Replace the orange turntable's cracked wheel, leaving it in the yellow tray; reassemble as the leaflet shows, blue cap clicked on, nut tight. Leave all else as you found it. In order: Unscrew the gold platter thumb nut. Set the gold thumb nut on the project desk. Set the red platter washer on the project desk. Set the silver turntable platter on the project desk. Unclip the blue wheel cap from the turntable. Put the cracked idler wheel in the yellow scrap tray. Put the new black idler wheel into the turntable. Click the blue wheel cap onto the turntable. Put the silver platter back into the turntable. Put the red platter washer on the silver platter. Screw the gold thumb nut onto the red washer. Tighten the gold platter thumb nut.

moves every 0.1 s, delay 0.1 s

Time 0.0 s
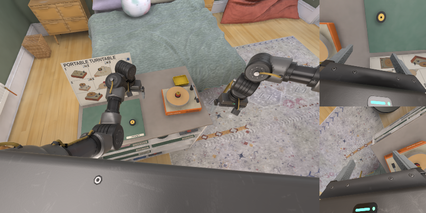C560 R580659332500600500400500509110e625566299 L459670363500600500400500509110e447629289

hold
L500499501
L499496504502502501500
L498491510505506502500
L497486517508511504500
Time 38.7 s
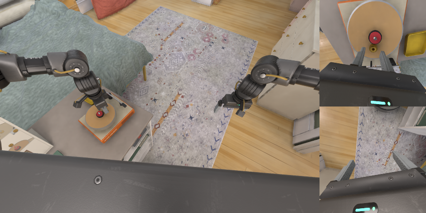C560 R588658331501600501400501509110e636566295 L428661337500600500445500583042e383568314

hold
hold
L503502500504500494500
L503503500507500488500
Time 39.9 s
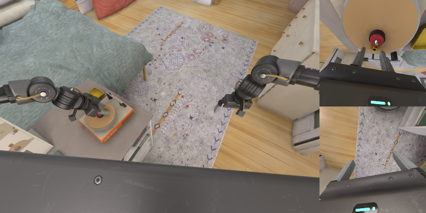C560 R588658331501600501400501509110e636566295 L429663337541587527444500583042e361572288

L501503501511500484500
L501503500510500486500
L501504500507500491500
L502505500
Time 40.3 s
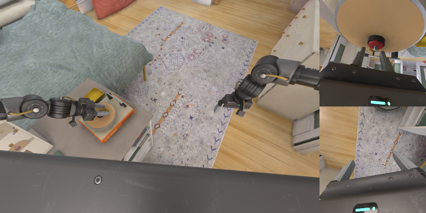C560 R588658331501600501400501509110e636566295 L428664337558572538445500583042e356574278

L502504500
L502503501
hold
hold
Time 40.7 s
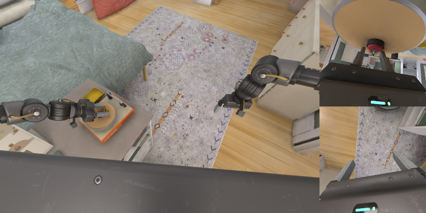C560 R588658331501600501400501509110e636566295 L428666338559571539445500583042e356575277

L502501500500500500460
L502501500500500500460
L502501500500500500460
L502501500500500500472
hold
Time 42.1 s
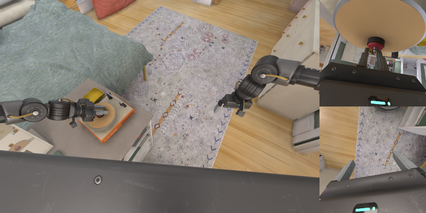C560 R588658331501600501400501509110e636566295 L428664337559571539445500583024e356574276

L502485497497506505500
L502489494494511509500
L500492491493514511500e500485508
L497493489493514512500
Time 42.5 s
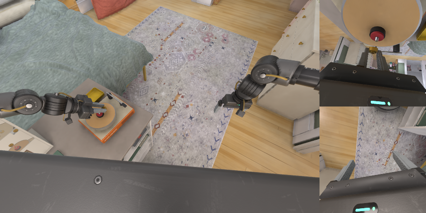C560 R588658331501600501400501509110e636566295 L428657336557576532452499587024e355570277

L494494485494514513500
L491495481495515513500
L488498480495515513500
L486500479496515513500
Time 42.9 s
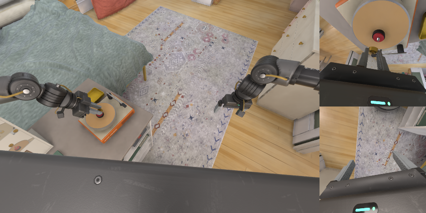C560 R588658331501600501400501509110e636567295 L425655330547587515471499596024e356565282

L484503479497514514500
L483505479497514514500
L484506481498515514500
L484507482499515514500
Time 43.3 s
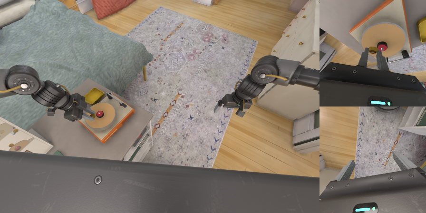C560 R588658331501600501400501509110e636567295 L417655322531595503491499600024e357563284

L484507482500514514500
L484508482500514514500
L484510484501515514500
L484511485502515513500
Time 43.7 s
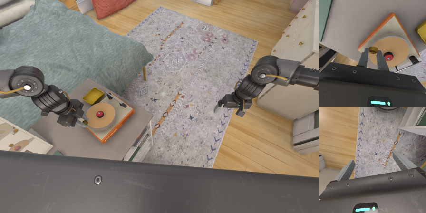C560 R588658331501600501400501509110e636567295 L409658314512599499513499599024e358563287

L484511486502514513500
L485511487503514513500e495501491
L486512487504514513500
L487513489505514512500
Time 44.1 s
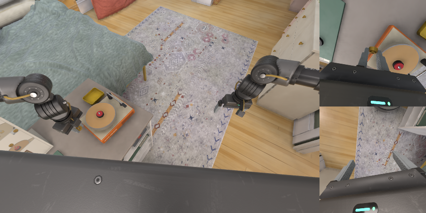C560 R588658331501600501400501509110e636567295 L401663309493600503534500594024e360565289

L488514489505514512500
L488515490506514512500
L490516492507513511500
L492516494508512510500
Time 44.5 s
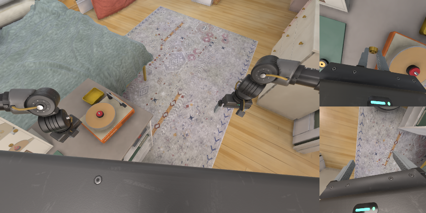C560 R588658331501600501400501509110e636566295 L394669305478596514553499585024e361570289

L494515497508512510500
L496514499509513509500
L498510501508510507500
L495505500506506507500
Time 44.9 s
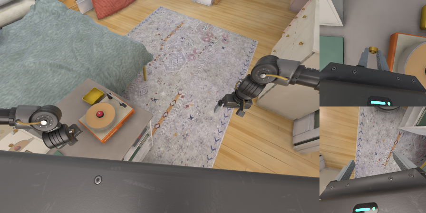C560 R588658331501600501400501509110e636566294 L389677305470590532571498571024e360576284

L496504500504505506500e484495465
L498505502503506505500
L500504505504506504500
L502504504505506503500
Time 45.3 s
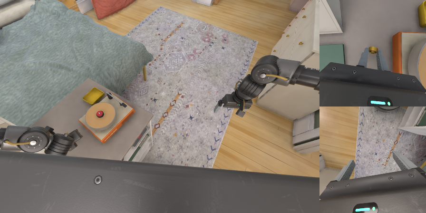C560 R588658331501600501400501509110e636566295 L386680304465584541577500564024e355578273

L502503503506507503500e502513493
L501503504507508503500
L502503504509510504500e505521488
L503504507513512506500e506528482
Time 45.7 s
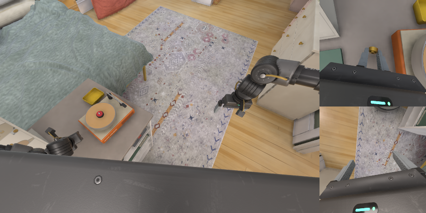C560 R588658331501600501400501509110e636567295 L385682305466581548583501556024e358585273

L502505505512511506500e505522481
L503506503508506504500e500508487
L504506502e496498491
L505504501e494494493
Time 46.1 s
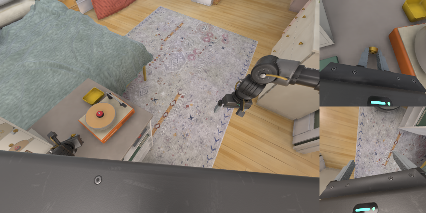C560 R588658331501600501400501509110e636566295 L384686307469572562589500545024e362596268

Le493491494
hold
hold
hold
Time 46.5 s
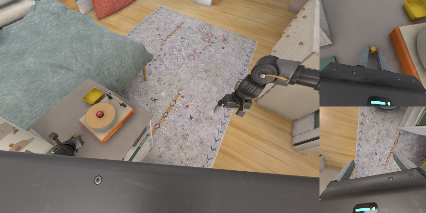C560 R588658331501600501400501509110e636567295 L384687307468571563589500545024e362598266

L505499499500500500518
hold
hold
hold
hold
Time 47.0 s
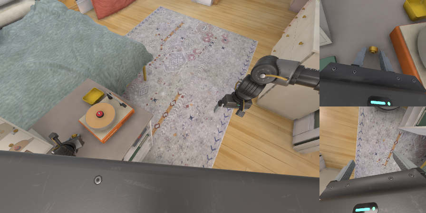C560 R588658331501600501400501509110e636567295 L384687307468571562589500545042e362598266

hold
L505497500498501499500
L505497501492501496500
L503496501488500494500
